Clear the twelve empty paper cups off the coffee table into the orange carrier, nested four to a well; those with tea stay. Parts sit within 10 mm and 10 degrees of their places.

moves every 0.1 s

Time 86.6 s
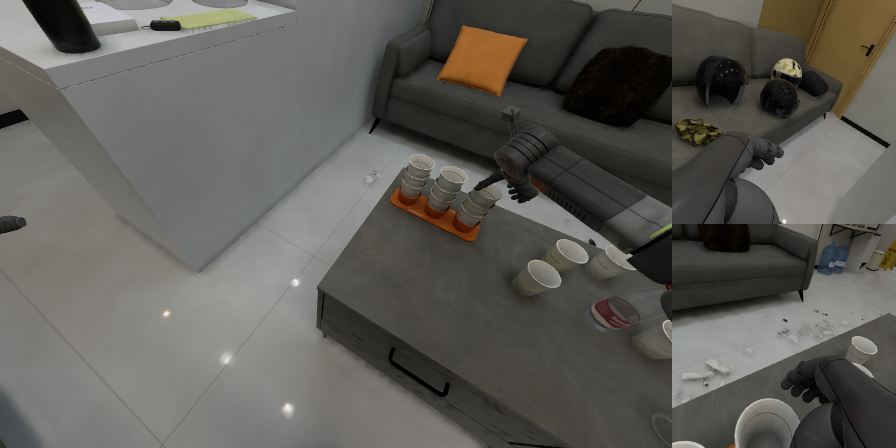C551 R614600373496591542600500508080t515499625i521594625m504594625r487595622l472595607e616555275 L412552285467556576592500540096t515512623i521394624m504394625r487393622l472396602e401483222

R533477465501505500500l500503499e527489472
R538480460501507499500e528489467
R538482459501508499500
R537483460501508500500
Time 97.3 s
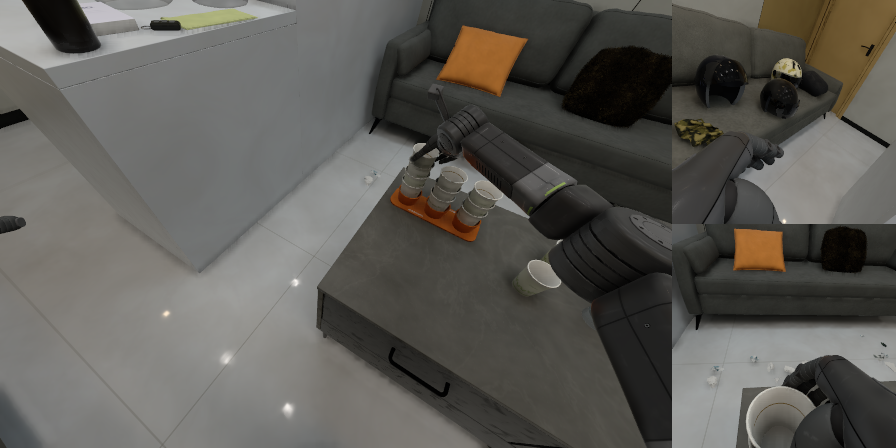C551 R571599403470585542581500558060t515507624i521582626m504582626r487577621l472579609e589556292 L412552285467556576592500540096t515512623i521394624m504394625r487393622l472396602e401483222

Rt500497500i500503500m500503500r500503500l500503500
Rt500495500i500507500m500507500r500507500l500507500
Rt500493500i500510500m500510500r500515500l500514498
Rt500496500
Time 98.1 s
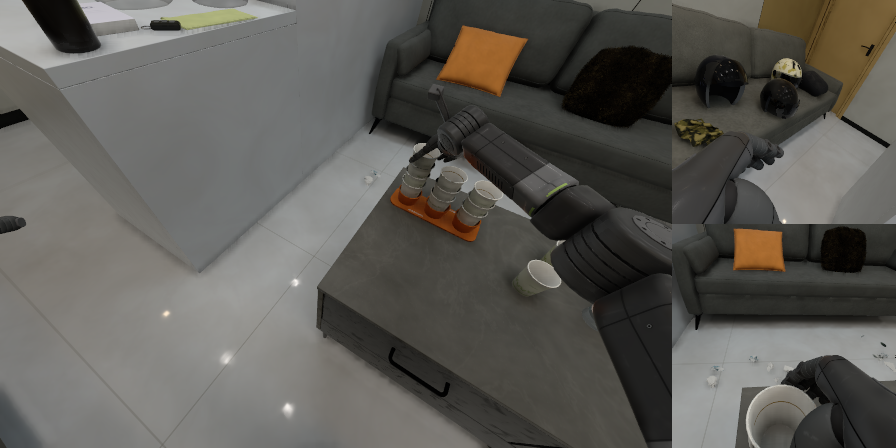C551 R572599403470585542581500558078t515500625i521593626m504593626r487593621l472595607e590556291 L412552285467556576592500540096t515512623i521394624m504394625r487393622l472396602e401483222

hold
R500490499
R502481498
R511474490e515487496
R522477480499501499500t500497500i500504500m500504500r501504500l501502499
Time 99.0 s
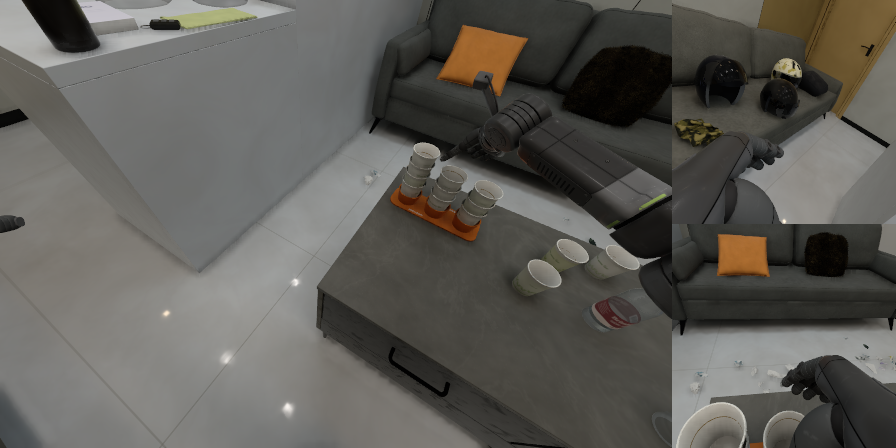C551 R589588389472586543584500554086t515496624i521598626m504597626r488597621l472597606e611552280 L412552285467556576592500540096t515512623i521394624m504394625r487393622l472396602e401483222

R545493460499504500500
R544493460500504500500e534495463
R545494459500505500500e531493462
R544494459499506500500
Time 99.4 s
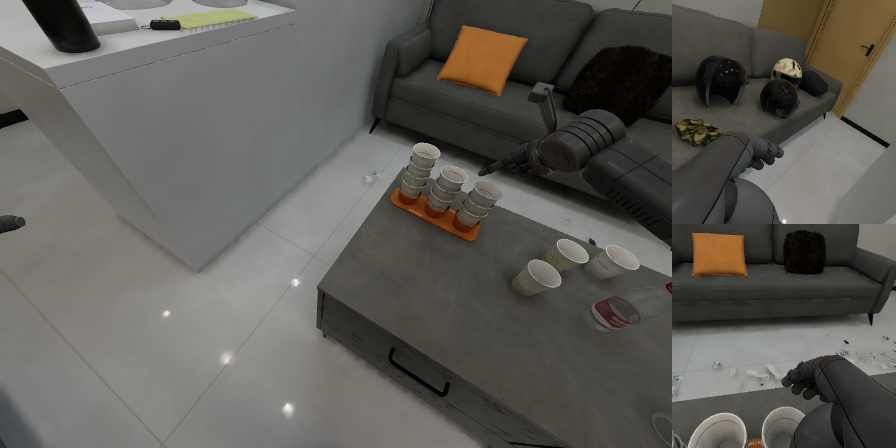C551 R608586373475586545587500549086t515496624i521598626m504597626r488597621l472598606e626550264 L412552285467556576592500540096t515512623i521394624m504394625r487393622l472396602e401483222

R543494459499506500500
R543495459499506500500
R543495458499507500500
R543495457499507500500
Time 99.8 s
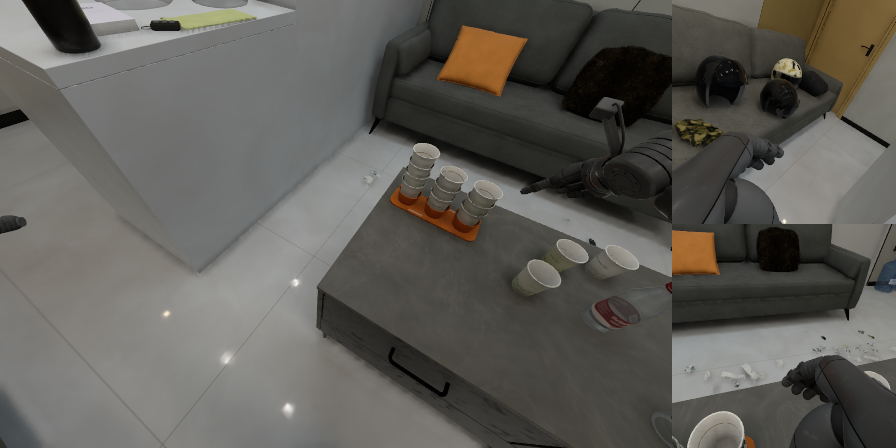C551 R624584358478586546591501542086t515496624i521598626m504597626r488597621l472598606e635548247 L412552285467556576592500540096t515512623i521394624m504394625r487393622l472396602e401483222

R542494457500507500500
R541495457500508500500
R541495455499509500500
R540495455499509500500
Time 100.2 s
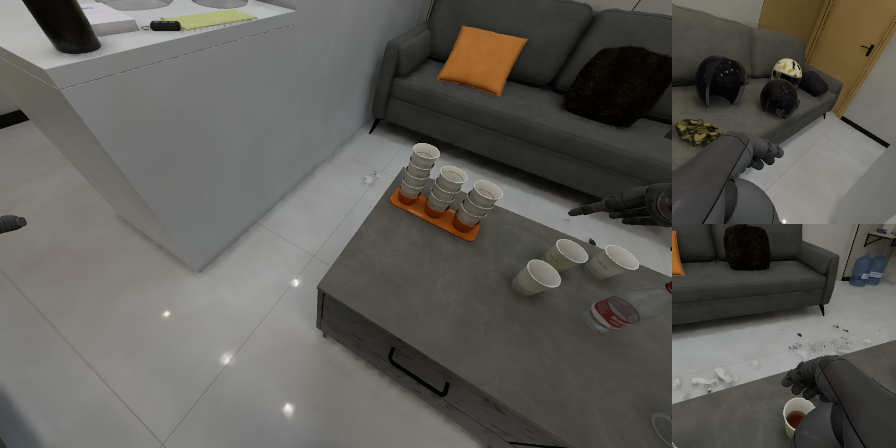C551 R644583339484586548595501530086t515496624i521598626m504597626r488597621l472598606e640545229 L412552285467556576592500540096t515512623i521394624m504394625r487393622l472396602e401483223

R539495455499509499500e504496461
R539496454499509499500
R538496453499510500500
R537496452499510500500
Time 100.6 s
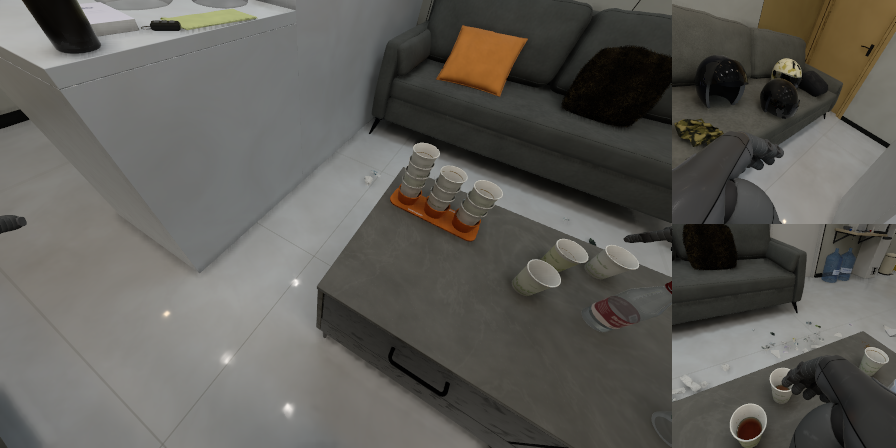C551 R660582321491587548599501517086t515496624i521598626m504597626r488597621l472598606e641543213 L412552285467556576592500540096t515512623i521394624m504394625r487393622l472396602e401483223

R535497452499511500500
R535498452499511500500e495497466
R534499450499511500500e493499466
R532500450500511500500e492498467
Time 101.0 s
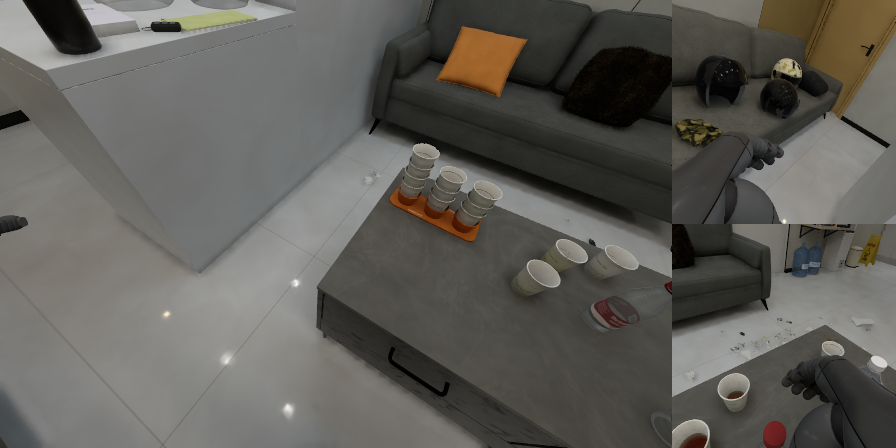C551 R675581301498587549600501502086t515496624i521598626m504597626r488597621l472598606e639541198 L411552285467556576592500540096t515512623i521394624m504394625r487393622l472396602e401483223

R531503448499512500500e490497467
R529503448499512500500e490497470
R527506447499512499500
R525507446499512499500
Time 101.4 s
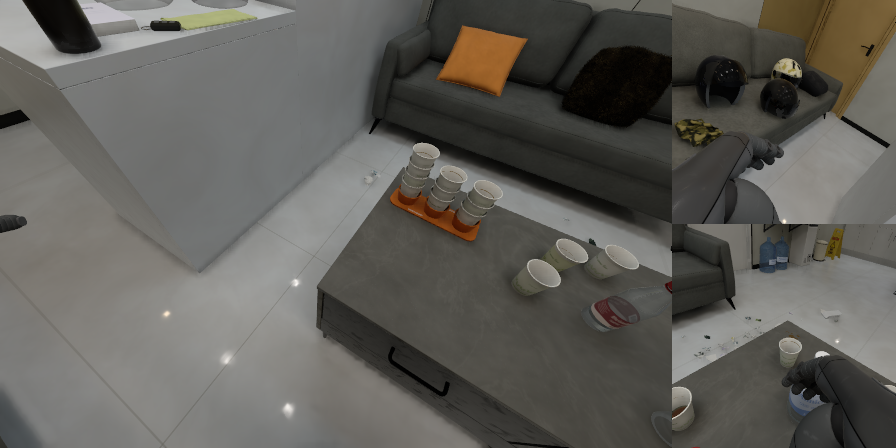C551 R687584280506588547599501485086t515496624i521598626m504597626r488597621l472598606e634540185 L411552286467556576592500540096t515512623i521394624m504394625r487393622l472396602e401483223

R522511445499512500500
R519514446499511500500e486502473
R516519446500511500500e485505474
R513524447500510500500e485507475
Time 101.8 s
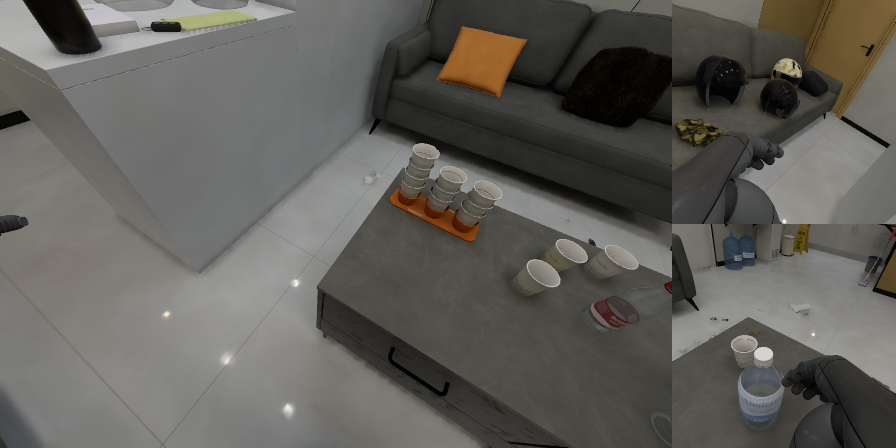C551 R695589261513588545596500472086t515496624i521598626m504597626r488597621l472598606e629540174 L411552286467556576592500540096t515512623i521394624m504394625r487393622l472396602e401483223

R509531451499508500500e486509478
R505537457499507500500
R502541467499505500500
R500540478500503500500
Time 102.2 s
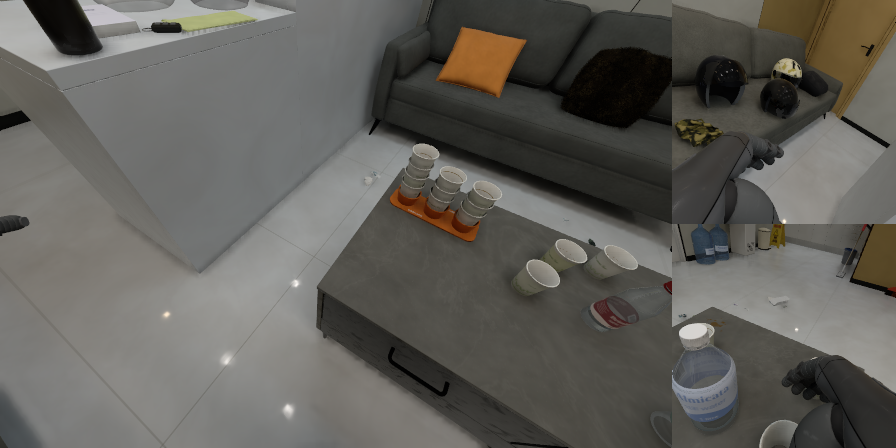C551 R699605241518589543592500460086t515496624i521598626m504597626r488597621l472598606e624545167 L411552286467556576592500540096t515512623i521394624m504394625r487393622l472396602e401483224

R500534488
R499526494
R499514498
hold
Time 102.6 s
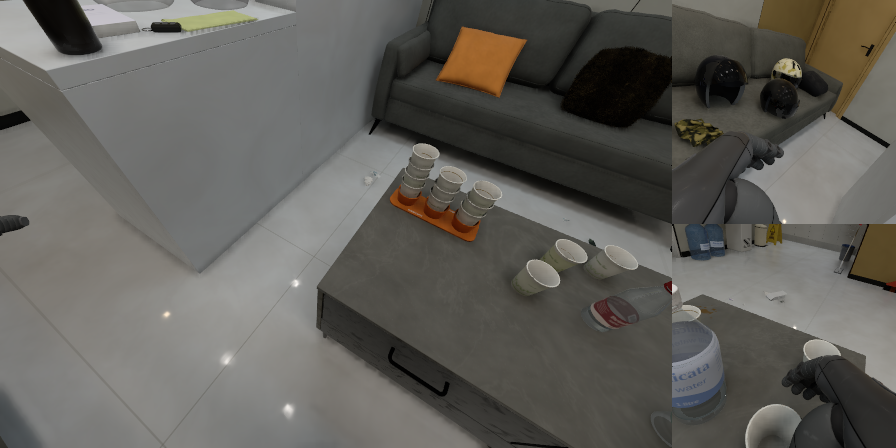C551 R699617238519589543591500459086t515496624i521598626m504597626r488597621l472598606e623550166 L411552286467556576592500540096t515512623i521394624m504394625r487393622l472396602e401483224

hold
hold
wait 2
R500499500
hold
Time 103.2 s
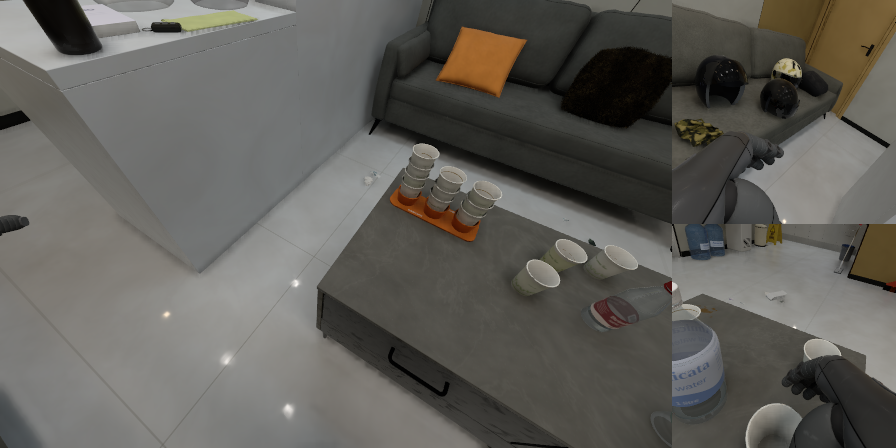C551 R699617238519589542591500459086t515496624i521598626m504597626r488597621l472598606e623550166 L411552286467556576592500540096t515512623i521394624m504394625r487393622l472396602e401483224

hold
hold
R499505499500501499500
R499512499
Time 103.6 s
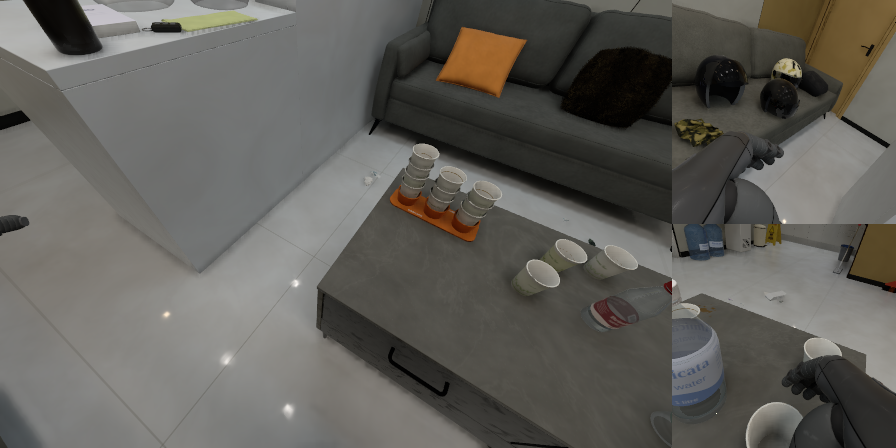C551 R699618238519589542591500459086t515496624i521598626m504597626r488597621l472598606e623551166 L411552286467556576592500540096t515512623i521394624m504394625r487393622l472396602e401483224

R499518499
R500520499t500502500i500498500m500498500r500496500e502509504
R499519499t500508500i500493500m500493500r500491500l500495502e502507504
R499514500t500511500i500489500m500489500r500487500l500492503e502506504
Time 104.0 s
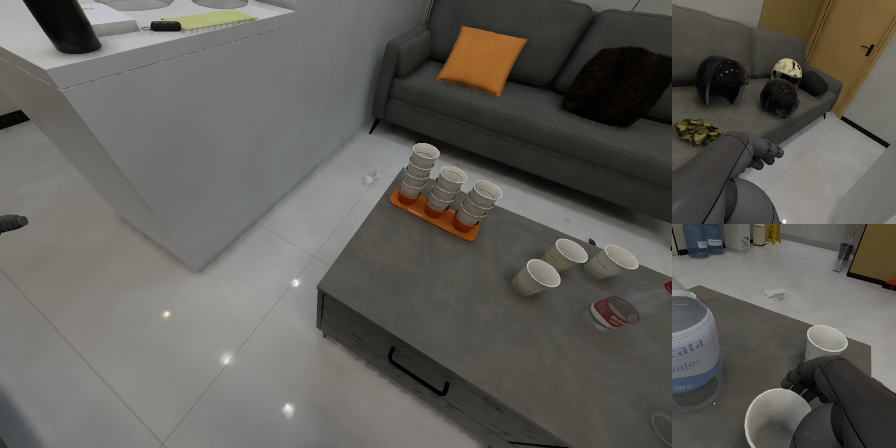C551 R699626238520588542591500459076t515501625i521592626m504592626r488591621l472595607e624554168 L411552286467556576592500540096t515512623i521394624m504394625r487393622l472396602e401483223

R499507500t500511500i500490500m500489500r500494500l500492503e501504502
Rt500501500i500501500m500500499r500498500e500501500
Rt500503500i500500499m500500499r500497500l500494501
Ri500499500
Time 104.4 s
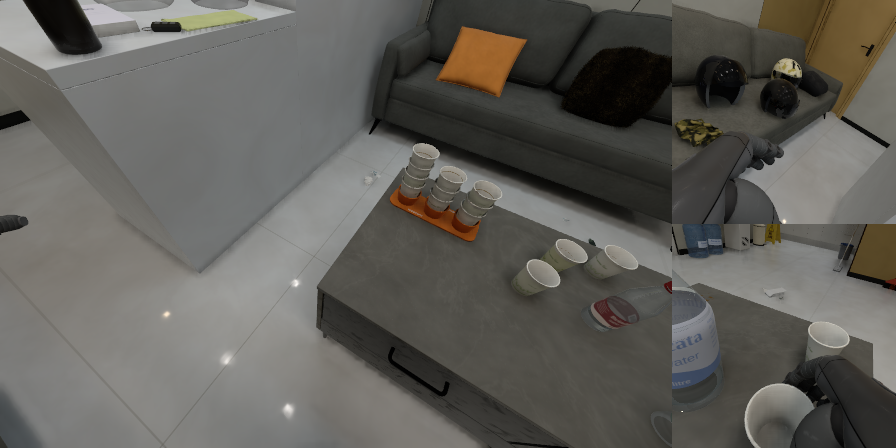C551 R699628238520588542591500459065t515508625i521588625m504588625r488585621l472586610e624556168 L411552286467556576592500540096t515512623i521394624m504394625r487393622l472396602e401483223

Rm500498500
Ri500498500m500498500
Ri500499500m500499500r499499500l500499500
R500494499t500503500
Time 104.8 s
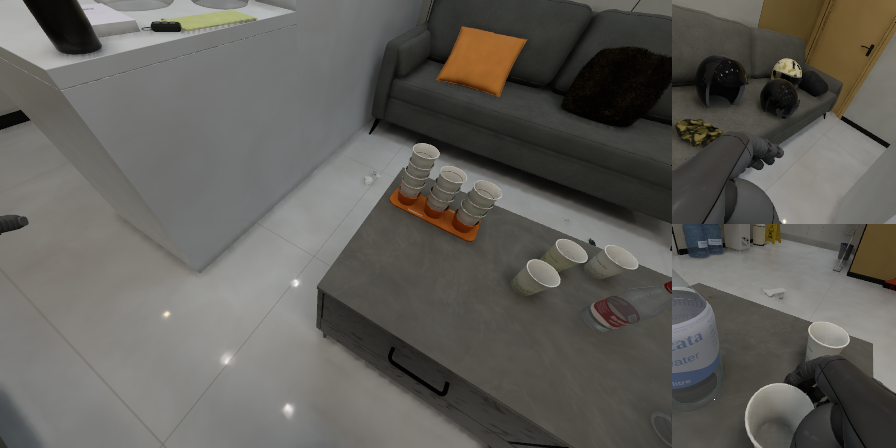C551 R699628238520589542591500459063t515508625i521586625m504586625r488583621l472584610e624556168 L411552286467556576592500540096t515512623i521394624m504394625r487393622l472396602e401483223

R500485499i500499500r500498500
R500473500
R499461502m500499500
R498452506
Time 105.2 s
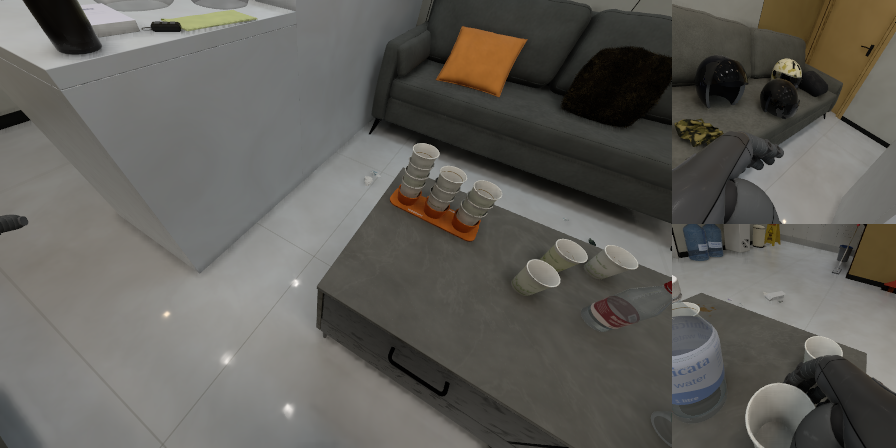C551 R699616239520589542591500458062t515509625i521586625m504587625r488581621l472583610e624550167 L411552286467556576592500540096t515512623i521394624m504394625r487393622l472396602e401483223

R497445510501499500500l500499500
R495443516501498500500i500498500
R493444522500497500500
R490448529500495500500t500503500e505483509
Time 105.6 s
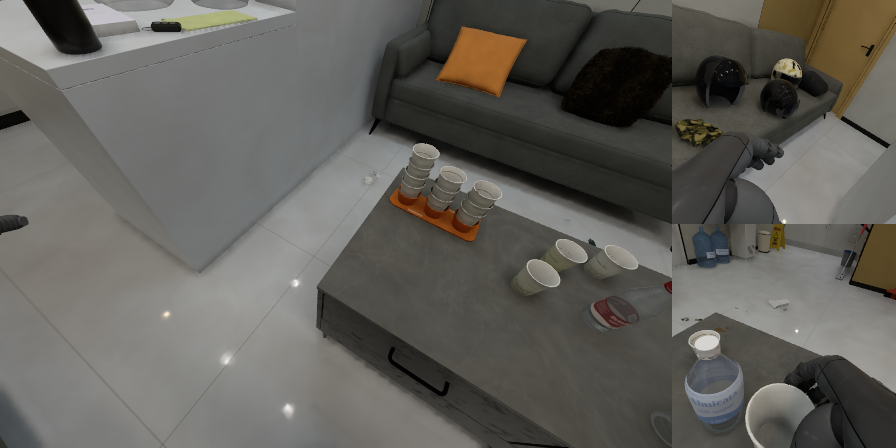C551 R697594246518588543592500461061t515509625i521585625m504586625r488581621l472582610e624539168 L411552286467556576592500540096t515512623i521394624m504394625r487393622l472396602e401483224

R488452534500494500500m500498500
R484457539500494500500
R481462543500493500500r500499500
R478469546501492500500
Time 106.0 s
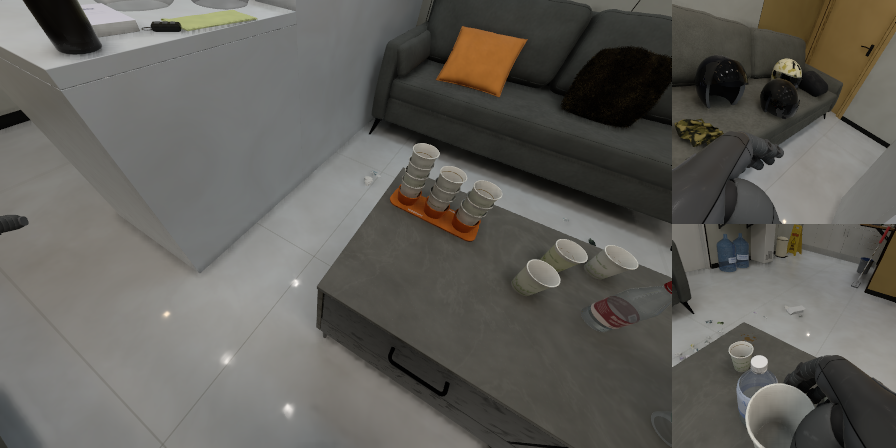C551 R690578262514589544595500470061t515510625i521585625m504586625r488581621l472582610e628534174 L411552286467556576592500540096t515512623i521394624m504394625r487393622l472396602e401483223

R476474547501491500500
R473479548501491500500e514501528
R471483550500491499500e515504531
R469487550500491500500
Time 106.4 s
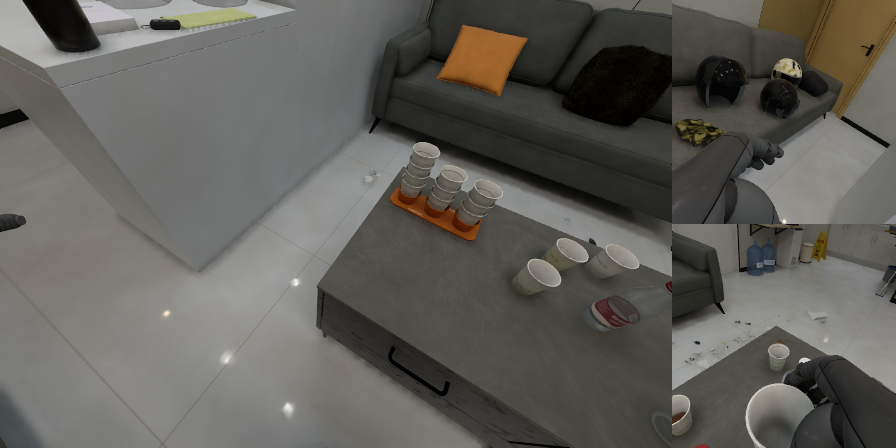C551 R679570282509589546598500482060t515510625i521585625m504586625r488580621l472582610e633533185 L412552285467556576592500540096t515512623i521394624m504394625r487393622l472396602e401483223

R469490549501491500500
R468493548501491500500
R466496548501491500500
R466498547500491500500
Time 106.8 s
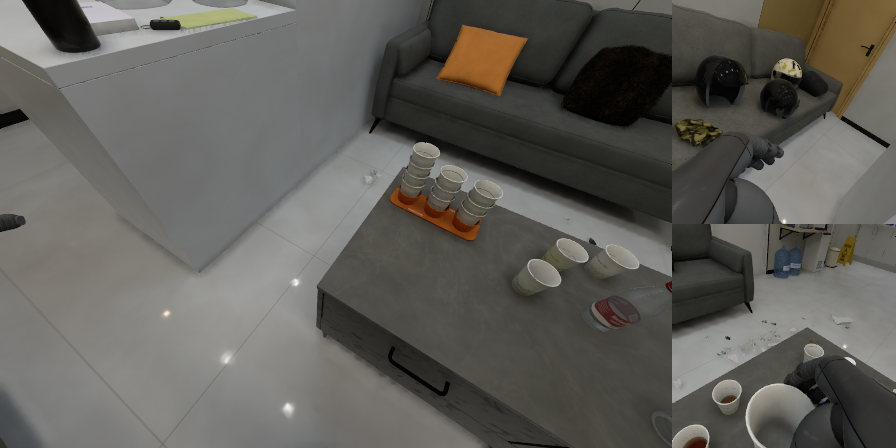C551 R667568300503588547600500493060t515510625i521585625m504586625r488580621l472582610e638534200 L412552285467556576592500540096t515512623i521394624m504394625r487393622l472396602e401483223

R466500547500492500500
R465502547501492500500
R464503546501492500500
R463504546501493500500
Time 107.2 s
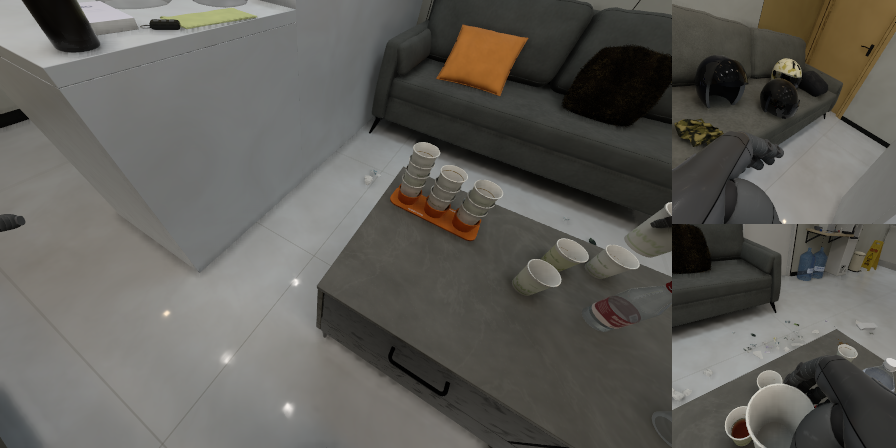C551 R653569320498588547600500505060t515510625i521585625m504586625r488580621l472582610e641539218 L412552285467556576592500540096t515512623i521394624m504394625r487393622l472396602e401483222

R462504546500493500500
R462505546500494500500
R462505545501494500500
R462506544501494500500e486517548
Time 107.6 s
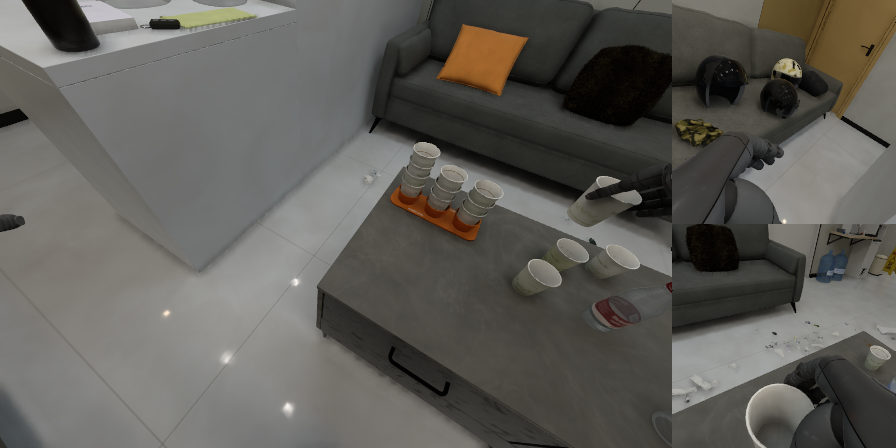C551 R635572341493588547599500515060t515510625i521585625m504585625r488580621l472582610e638547238 L412552285467556576592500540096t515512623i521394624m504394625r487393622l472396602e401483222

R461506544501494500500e482513549
R461505544500495499500t500503500i500498500l500499500e479511547
R461506544500495499500
R460506544501496500500m500498500r500499500
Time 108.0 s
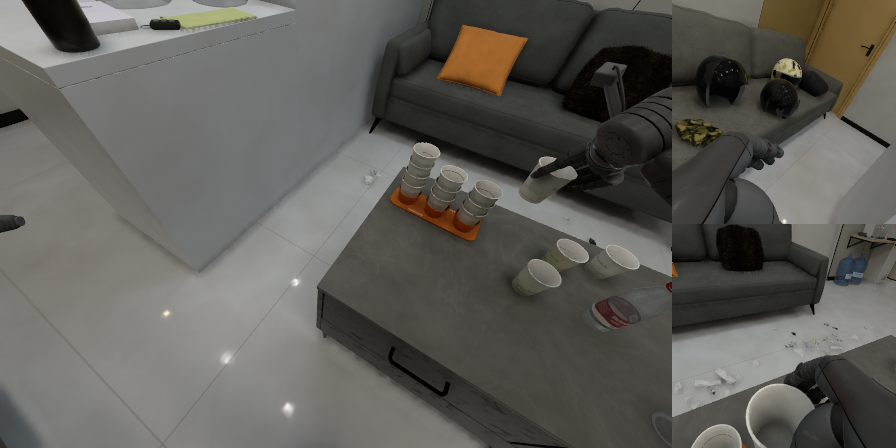C551 R621575357490588546598500521059t515511625i521585625m504585625r488580621l472582610e630552258 L412552285467556576592500540096t515512623i521394624m504394625r487393622l472396602e401483222

R461506543501496500500
R460507543501496500500
R460507542501496500500
R461507540501497500500
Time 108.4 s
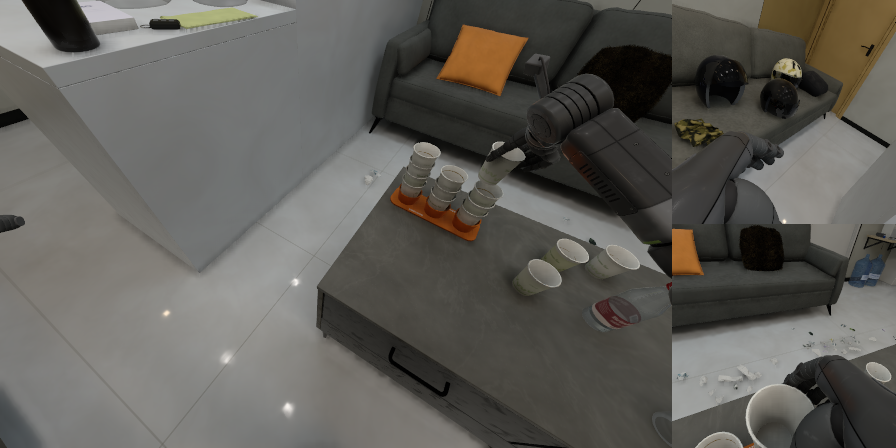C551 R603579377487588545596500528059t515511625i521584625m504585625r488579621l472581610e616556274 L412552285467556576592500540096t515512623i521394624m504394625r487393622l472396602e401483222

R465507536500498500500e462499533
R471508530500498500500
R479507522
R486505513
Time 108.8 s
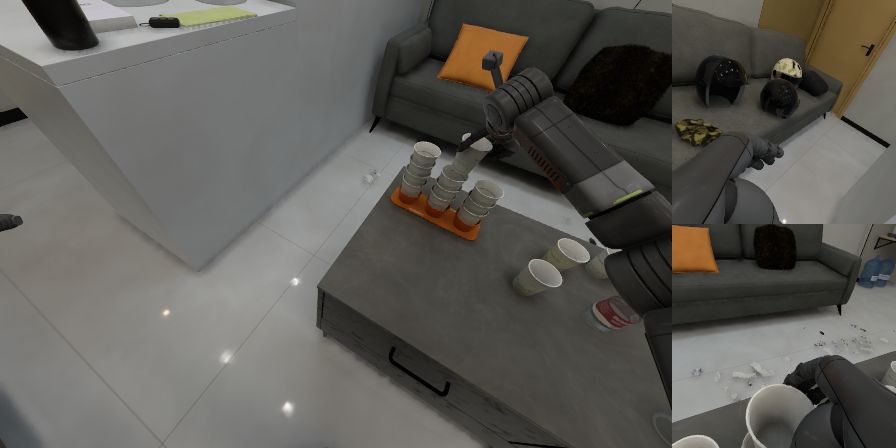C551 R593582388486588545595501530059t515511625i521584625m504585625r488579621l472581610e603555285 L412551285467556576592500540096t515512623i521394624m504394625r487393622l472396602e401483222

hold
hold
hold
R500499499
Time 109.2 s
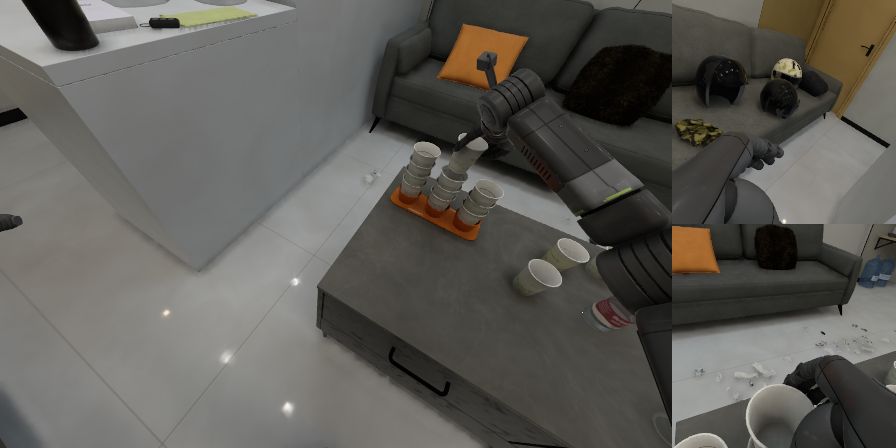C551 R592583389486588545595500530059t515511625i521584625m504585625r488579621l472581610e601556286 L412551285467556576592500540096t515512623i521394624m504394625r487393622l472396602e401483222

R500500499
R499505499
R499511499500500499500
R499517499
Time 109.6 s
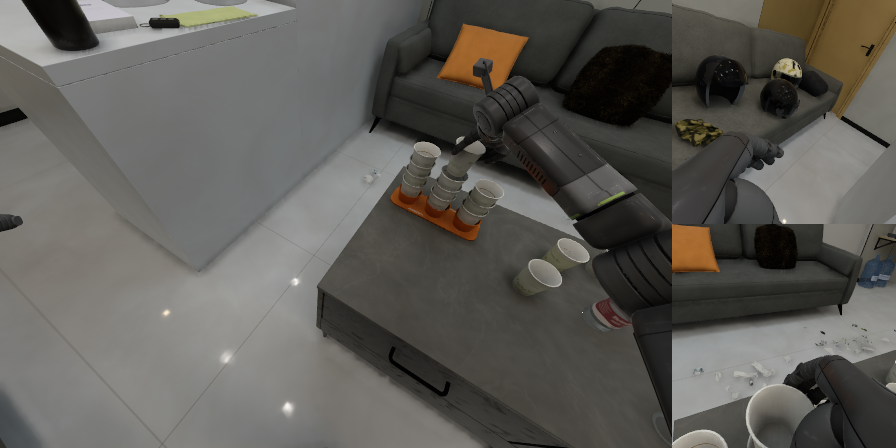C551 R591586389486588545596500530059t515511625i521584625m504585625r488579621l472581610e601557286 L412551285467556576592500540096t515512623i521394624m504394625r487393622l472396602e401483222

R499521499
R499523499
R500521499
R500516499
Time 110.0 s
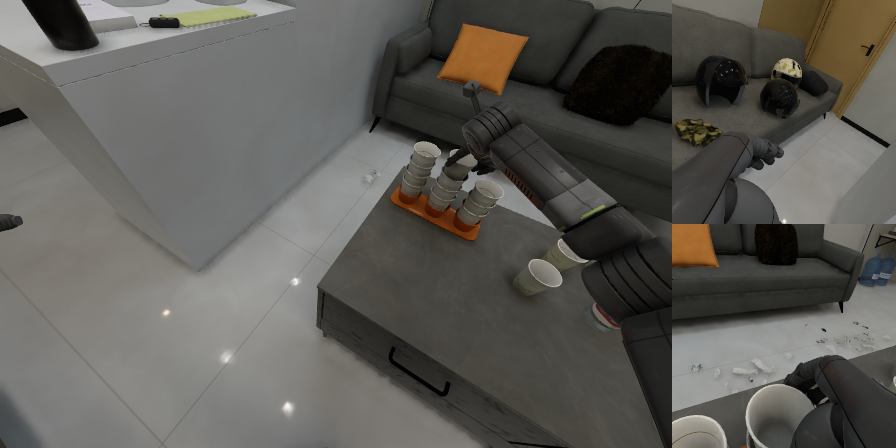C551 R591595389486588545596500530058t515511625i521584625m504585625r488579621l472581610e601561285 L412551285467556576592500540096t515512623i521394624m504394625r487393622l472396602e401483222

R500512499
R499507499t500501500i500499500m500499500
R499503499t500499500i500501500m500501500r500501500
R499500499t500498500i500502500m500502500r500502500l500502500
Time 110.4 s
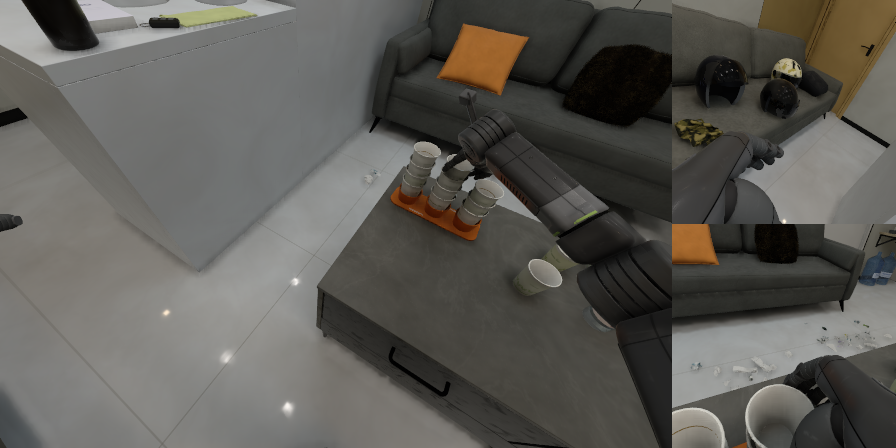C551 R591599389486588545595500530059t515510625i521584625m504585625r488579621l472581610e601563285 L412551285467556576592500540096t515512623i521394624m504394625r487393622l472396602e401483222

Rt500498500i500503500m500503500r500503500l500503500
R500499499t500497500i500503500m500503500r500503500
Rt500494500i500505500m500505500r500508500l500508499
Rt500492500i500506500m500506500r500512500l500510498
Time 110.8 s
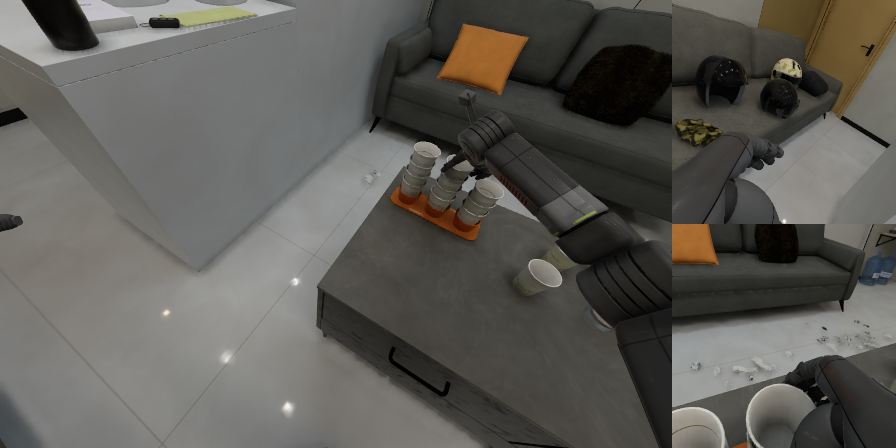C551 R591599389486588545595500530069t515505625i521590626m504590625r488586621l472589609e601563285 L412551285467556576592500540096t515512623i521394624m504394625r487393622l472396602e401483222

hold
Rl500503499
R500497499
R500489499l500501499
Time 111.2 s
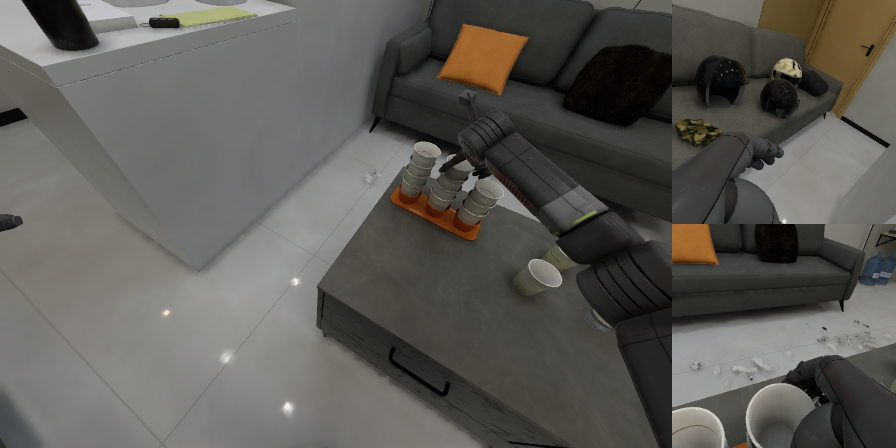C551 R591599389486588545595500530077t515501625i521593626m504593625r488594621l472594607e601563285 L412551285467556576592500540096t515512623i521394624m504394625r487393622l472396602e401483222

R501480498e501490501
R505471492e508487498
R512468483500502500500t500497500i500504500m500503500r500503500l500505498e515488492
R523473470500504500500t500496500m500504500r500504500l499507497e526493483
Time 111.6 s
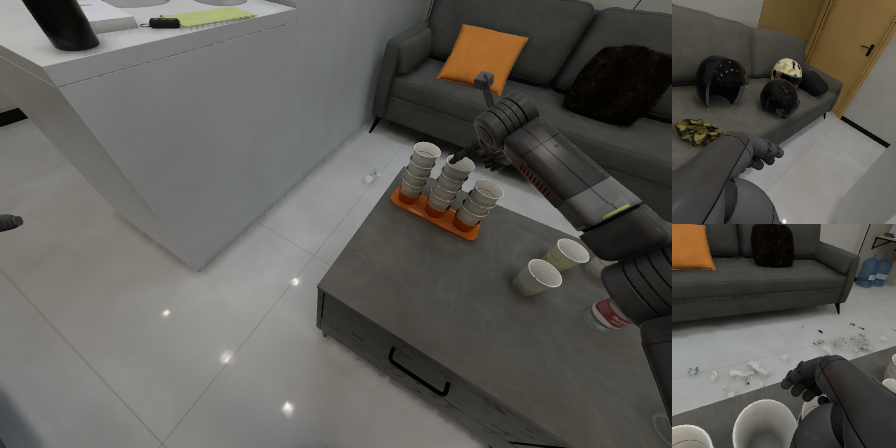C551 R594589386487588545596499529079t515500625i521594626m504594625r488595621l473592608e605559283 L412551285467556576592500540096t515512623i521394624m504394625r487393622l472396602e401483222

R531480460500506500500e534495474
R535489455500508500500e536498469
R535492454500509500500e534497467
R536495452500510500500
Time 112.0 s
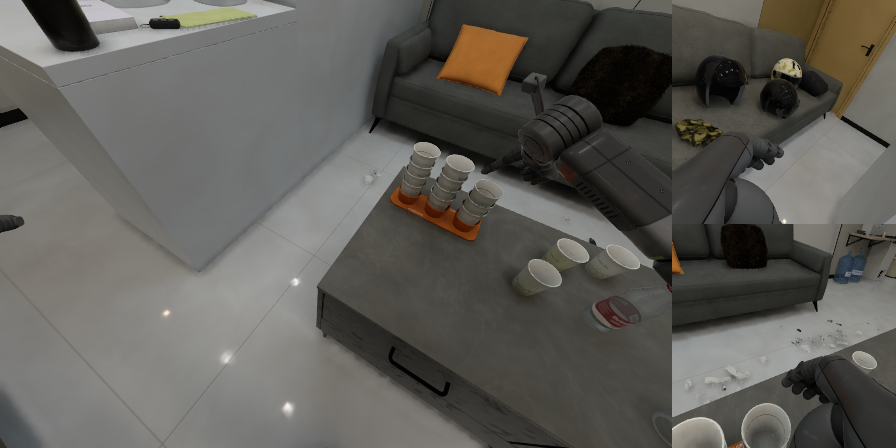C551 R609584367493588547599499517085t515496625i521597626m504597625r488598621l472596607e619557271 L412551285467556576592500540096t515512623i521394624m504394625r487393622l472396602e401483222

R537496452500510500500
R536498452500510500500
R536499453500511500500
R536500453500512500500
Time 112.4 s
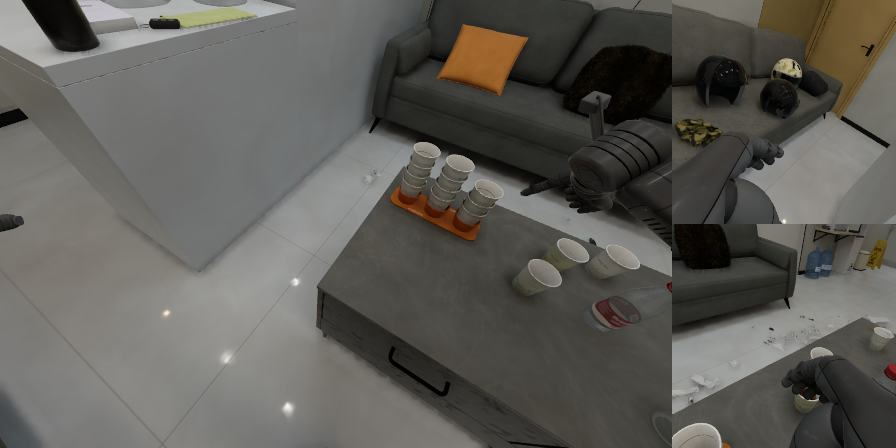C551 R623583350499588548600499504085t515496625i521597626m504597625r488598621l472596607e631555255 L412551285467556576592500540096t515512623i521394624m504394625r487393622l472396602e401483222

R535500454500513500500
R535500453500513500500
R535501453500513500500
R536501453500513499500
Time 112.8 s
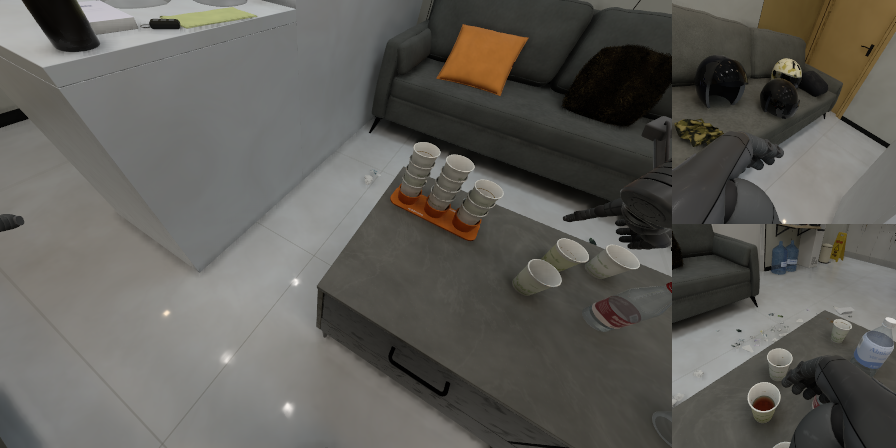C551 R639584329509587548599499483085t515496625i521597626m504597625r488598621l472596607e638549239 L412551285467556576592500540096t515512623i521394624m504394625r487393622l472396602e401483222

R536502453500514499500
R535502454500514500500
R535502454500514500500e504482464
R535502453500515500500
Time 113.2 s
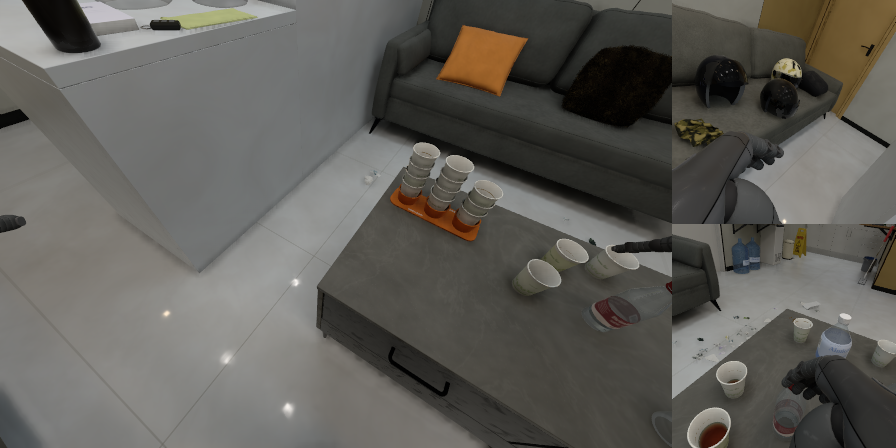C551 R655586311519587546593499464085t515496625i521597626m504597625r488598621l472596607e641541224 L412552285467556576592500540096t515512623i521394624m504394625r487393622l472396602e401483223

R535503453500515500500
R535503454500514500500
R535502455500514500500
R535502455500515499500
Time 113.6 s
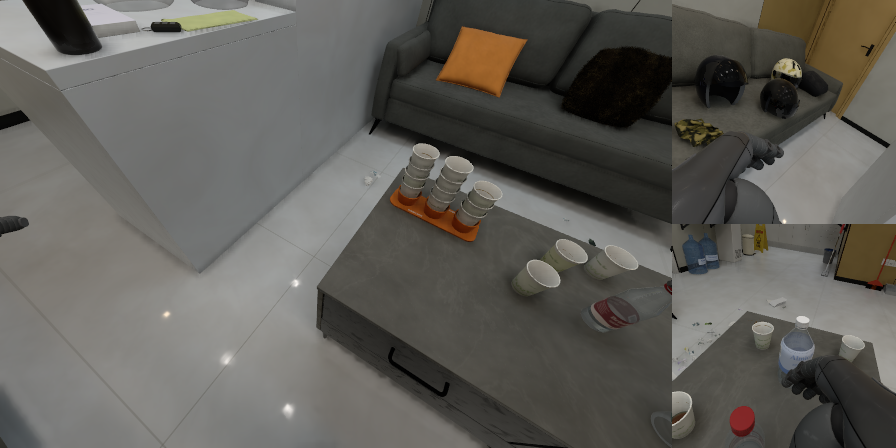C551 R670588292528587541584499446085t515496625i521597626m504597625r488598621l472596607e640534210 L411552286467556576592500540096t515512623i521394624m504394625r487393622l472396602e401483223

R535503454500515499500
R535503454501514500500e494491476
R535503454501514500500e494493478
R536504454500514500500e494494481
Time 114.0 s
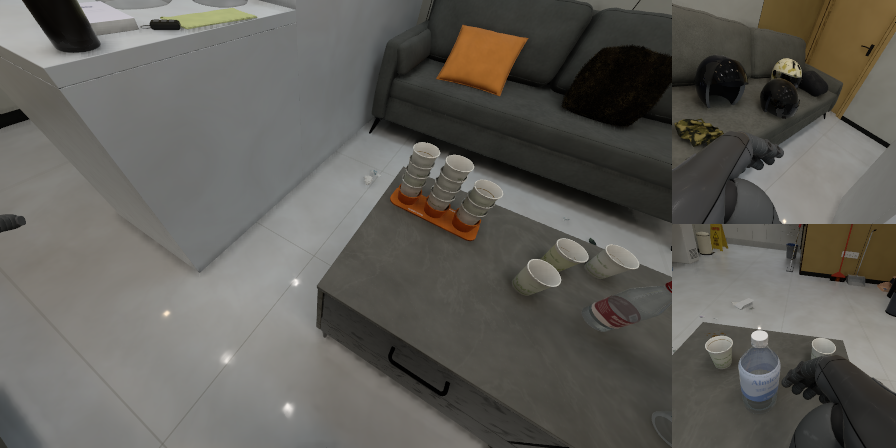C551 R685589273536586536571499430085t515496625i521597626m504597625r488598621l472596607e637529200 L412552285467556576592500540096t515512623i521394624m504394625r487393622l472396602e401483223

R536504454500513499500e495494484
R536505454500513499500
R535505453500513500500
R534507455500512500500
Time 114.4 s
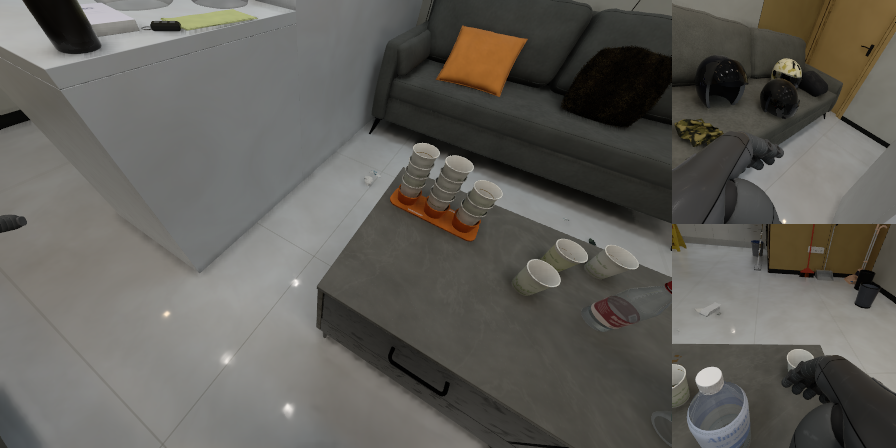C551 R700593255542586529558499418085t515496625i521597626m504597625r488598621l472596607e635527194 L411552285467556576592500540096t515512623i521394624m504394625r487393622l472396602e401483223

R535508455500512499500
R535509455500511499500
R535510454501511500500
R534511455501510500500e502509499
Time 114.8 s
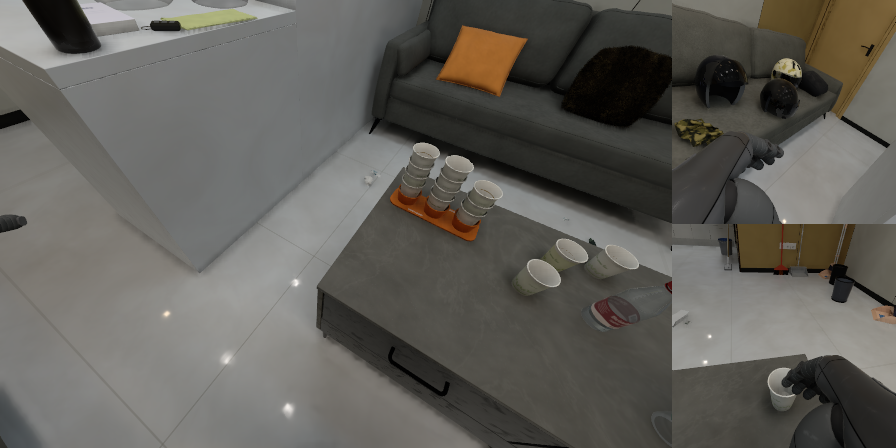C551 R713597238546586523546500411085t515496625i521597626m504597625r488598621l472596607e635527192 L411552286467556576592500540096t515512623i521394624m504394625r487393622l472396602e401483223

R534514456500509500500e503512502
R534518457500508499500e505515506
R532522459500507499500
R527525464500506500500
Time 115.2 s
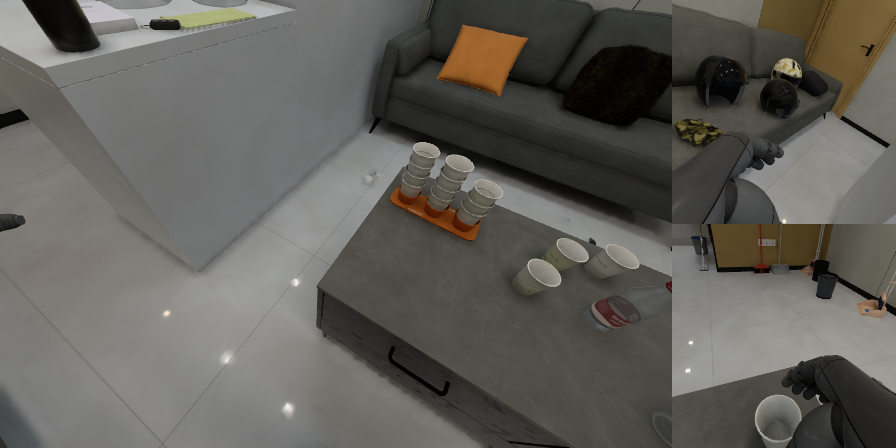C551 R729605219548586518534500406085t515496625i521597626m504597625r488598621l472596607e636533193 L411552285467556576592500540096t515512623i521394624m504394625r487393622l472396602e401483223

R521527472500505500500
R513526483
R507522491
R502512496
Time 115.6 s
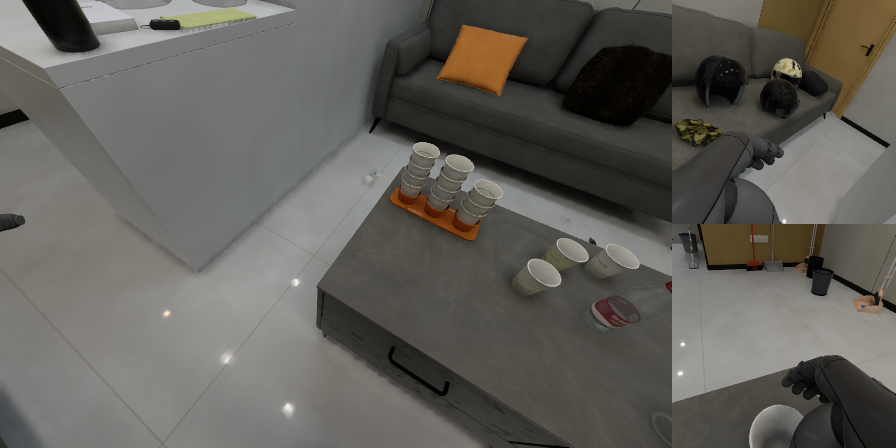C551 R734616212549586516531500405085t515496625i521597626m504597625r488598621l472596607e638540198 L411552285467556576592500540096t515512623i521394624m504394625r487393622l472396602e400483223

R500503499
hold
hold
hold
R499505499500501500500
